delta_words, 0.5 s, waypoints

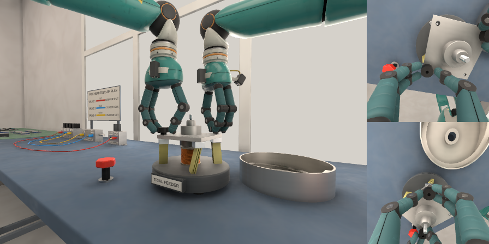R 77 18 395, 1 100 0, 36 0 -93, 16, tips 0 -17 145, 12 16 146, -12 17 146. L -43 17 367, 0 100 0, 91 0 -42, 24, tips 0 21 146, 12 -20 146, -12 -20 146. Base. Camera 144, 0 2 100, 100 0 0

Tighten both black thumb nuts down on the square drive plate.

R right 2 cw 66 close 15t500506498i500496498m500495498 L up 3 away 2 ccw 66 open 2t500501499i500500500m500500500 B500500500
